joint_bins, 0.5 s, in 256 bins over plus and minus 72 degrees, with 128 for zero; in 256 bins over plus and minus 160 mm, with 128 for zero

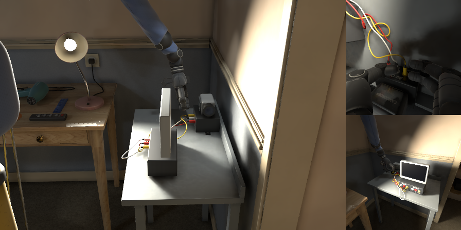R joints 141 85 116 65 -11 40 137, -103 -1052 64, -37 17 -91, 55 -75 -36, 24, tips 0 -24 158, 15 22 160, -15 22 160. Torso joints 878. Base. Camera -954 124 787, 55 -70 -46, -79 -62 0

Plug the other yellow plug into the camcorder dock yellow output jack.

131 111 113 170 149 67 147 49 128 126 127 128 130 128 128 131 128 128 128 128 128
